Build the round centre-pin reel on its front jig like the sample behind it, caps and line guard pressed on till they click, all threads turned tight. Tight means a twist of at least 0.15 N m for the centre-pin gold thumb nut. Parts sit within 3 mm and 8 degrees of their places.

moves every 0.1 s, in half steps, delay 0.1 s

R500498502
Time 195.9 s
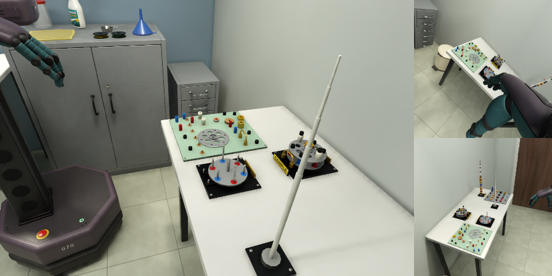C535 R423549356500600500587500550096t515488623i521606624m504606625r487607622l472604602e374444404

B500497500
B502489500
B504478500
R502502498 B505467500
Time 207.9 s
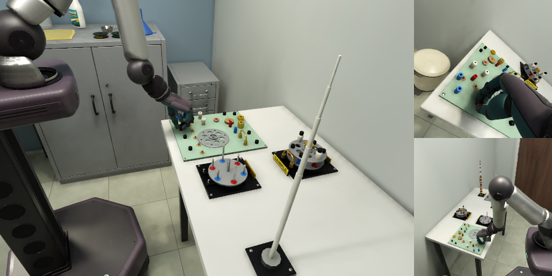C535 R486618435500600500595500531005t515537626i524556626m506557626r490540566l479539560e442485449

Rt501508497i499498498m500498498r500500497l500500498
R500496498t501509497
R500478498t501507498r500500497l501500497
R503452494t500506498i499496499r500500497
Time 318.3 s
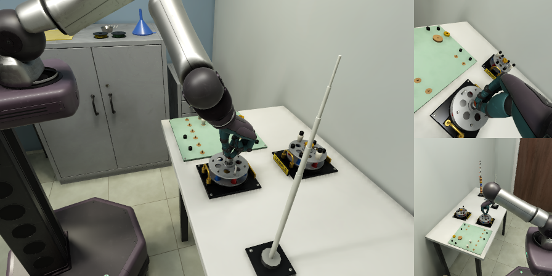C535 R524602379493600505586504551000t515541625i524551626m506551626r490540566l479539560e470507427

R498522500t500504499i499498499m500499499l501500497
R498526500t500504499m500499500r500500497l500500498
R498534500t501510497i499496499m499497499l500501498e510524499
R496538498t502517493i498493497m499494497r500501498l500501498e512530499
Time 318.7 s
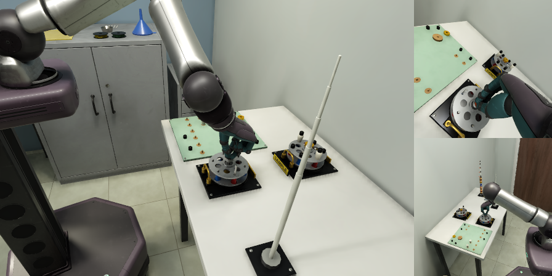C535 R525604379493600505586503551000t515541625i523549625m506550624r491540563l479539557e471508426

R496542498t502518493r500500497l501501498
Rl500501498
R496528498r499500497l500501498
Rl500500498
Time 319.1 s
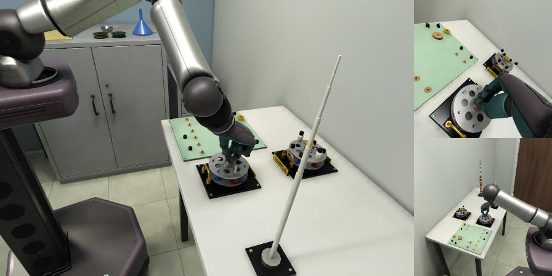C535 R525606379493600505586503551000t514543624i523548625m506549624r491540560l479541554e472510426

Rr500501498l500501498
hold
hold
R496514498t504525488i497489495m499491495r499502499
R496500500t505532483i496486493m499487493
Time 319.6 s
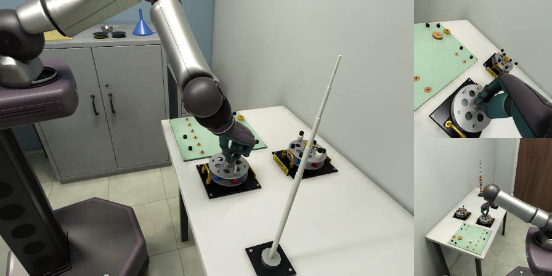C535 R525606379494600505586503551000t515543624i523548625m505549624r490541557l478542552e472511426

R494494501495500493500t505532483i495486493
R493488505491500485500t505527484m501491494
R495488506491500485500t503518490i497491495m500494496r500499502l501499501
R496490504t500502498i498500498m500504500r500499504l500499503
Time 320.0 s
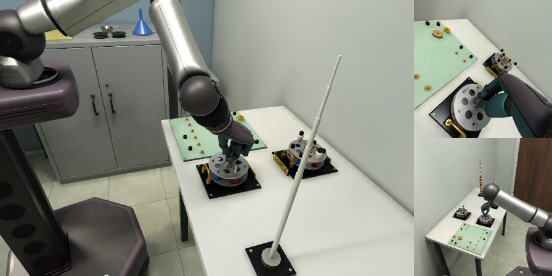C535 R524606379497600502586502551000t516548622i524549625m506546623r490543556l478542551e471509427

R496494500496500496500t499490502i500506500m501510502r500498508l501497505
R496498498t500488503i500506501m501510503l501498506
hold
Rr500500502l500500503
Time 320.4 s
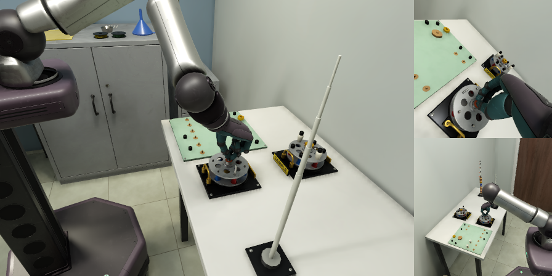C535 R524605379500600500586500551000t516541623i524556626m506555624r490540564l479539558e470507429

R500504500r500500502
R500510500
R500516500
R498518500
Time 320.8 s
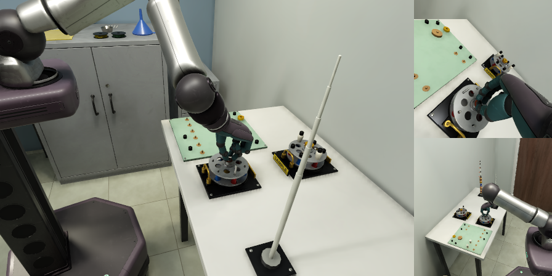C535 R524606379500600500586500551005t515537624i523557626m506557625r490540566l478539560e470508429

R496522500
R496526500m501501501
R496532500m501502502
R494538499i500500499
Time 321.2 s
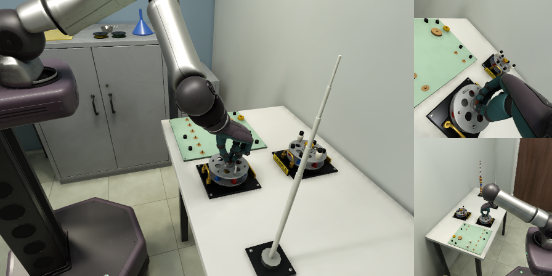C535 R525607379501600500586499551004t515537624i523557626m506555624r490540566l478539560e471509429

R494536499m501504502
Rm500504503
Rm500505504
Rt500501500i500501500m500505503
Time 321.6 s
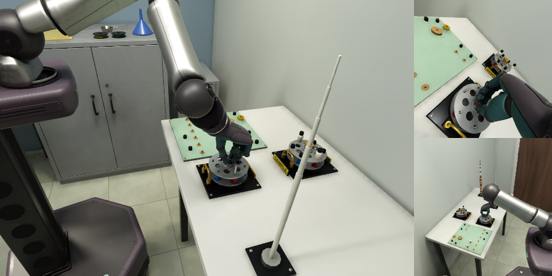C535 R525608379501600500586499551004t515537624i524557625m506555623r490540566l478539560e471509428

Rt500506498i500498499m500502501r500500499l500500499
Rt501511497i499496499m500499500r500500497l501500497
Rt502515495i499493498m500496499
Rt502520492i498490497m500494498r500500497l501501497
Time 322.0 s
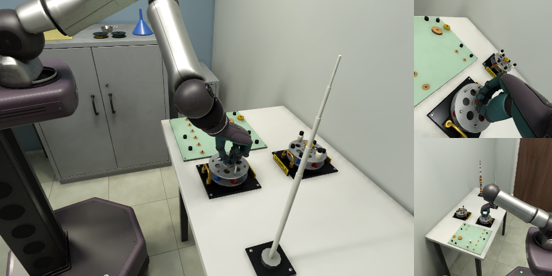C535 R524608379501600500586499551002t515539624i524558625m506554622r490540564l479539558e471509428

Ri498491497r500500497l501501497
Rt502516494m500497499
Rt502514495i498492497m499499500r500500497l500500498
Rt502512496i499493498m499500500l500500498
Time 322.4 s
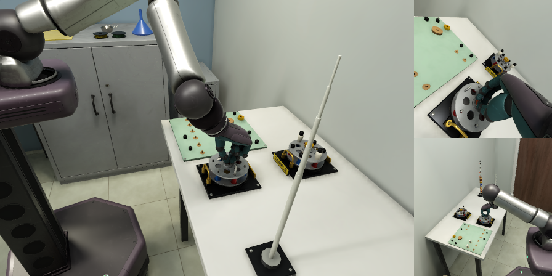C535 R524608379501600500586499551000t515540623i524557625m506552622r490540561l479540555e471510428

Rt502510496i499494498r500501497l500500498
Rt501509497i499495498m500501501r500501497l500501498
R500512502t501508498e503514506
R498498502t501508498i499496499
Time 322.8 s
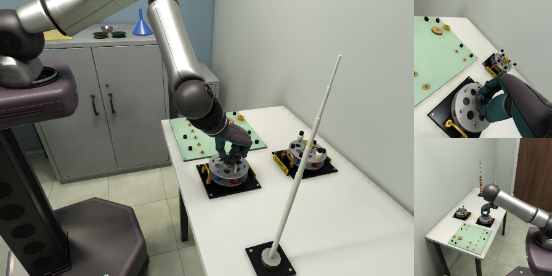C535 R524608379501600500586499551000t515540623i524557625m505552622r490541557l478541552e471510428

R500492502t500503499i500498500m500501500r500500501
R500488500t500499500i500501500l500499501
R498470500t500497500i500503500m500503500
R500450504t500496500i500506500m500505500
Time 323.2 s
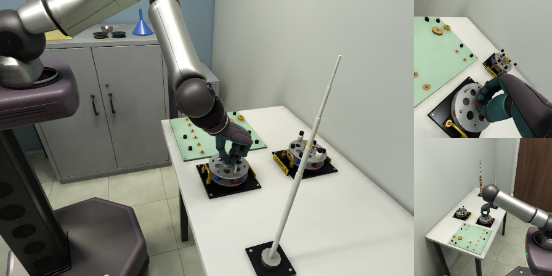C535 R524608379499600500586500551002t515538624i524557625m505553622r490541558l478540552e471510429

R505442535500508498500t500493500m500508501r500500502l500500502
R514448573500516500500i500504500m500508502r500500504e454460566
R522462612500520500500t500489501i500508501m501512503r500499503l501499505e444470591
R526476633500522500500m501510502r500500502
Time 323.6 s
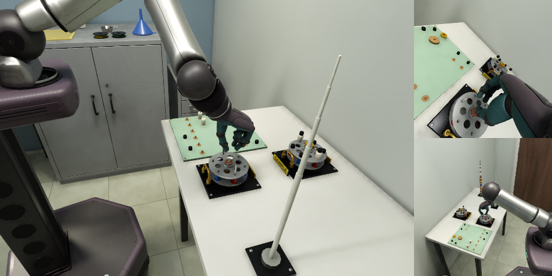C535 R526600385500600500588500547017t514531624i524564625m505562624r490541561l478540554e467504433

R529488643500522500500r500500502l501499504
R529496647500520500500t501497500i500502500m500503500r500500502
R531502649500520500500r500500502
R531506649500520498500r500500502e438508583
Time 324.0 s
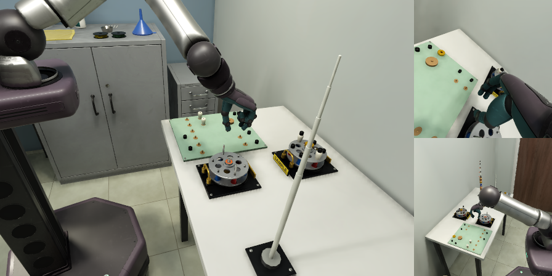C535 R530598407499600500593500537032t515524624i524570626m506570625r490540564l479539559e457501448

R531510649500520498500r500500502e441516579
R529516649500520498500e445524573
R529520647500518500500e450530566
R529528645500518500500
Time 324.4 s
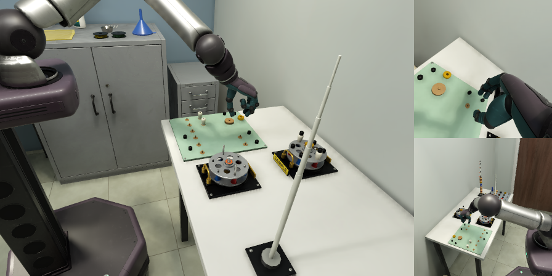C535 R535600430500600500596500526033t515523624i524570626m506571625r490540566l479539559e448502460

R530540639500520500500
R527550631500520498500
R519558600500518498500
R512560565500514498500
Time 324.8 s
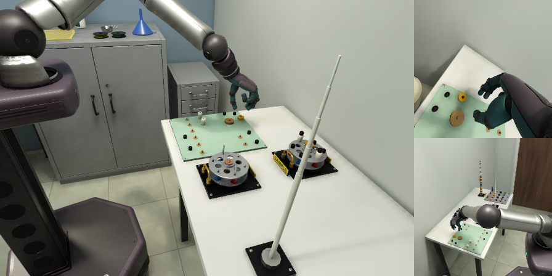C535 R540606452499600500599501516033t515523624i524570626m506571625r490540566l479539559e442509469

R507544531
R503526512
hold
hold
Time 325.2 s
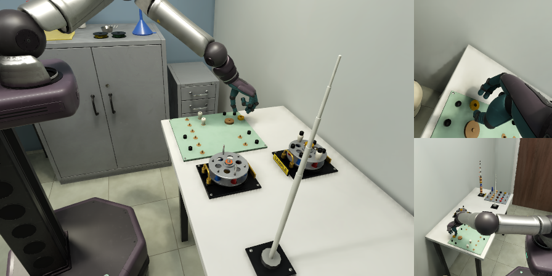C535 R541613458500600500599500511033t515523624i524570626m506571625r490540566l479539559e441515472

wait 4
R500500496
hold
hold
hold
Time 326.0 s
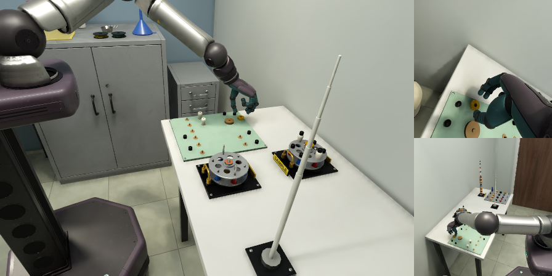C535 R542613458500600500599500511033t515523624i524570626m506571625r490540566l479539559e442516472

R500512496e504518504
R500526496
R500538496
R500540498
R498530496
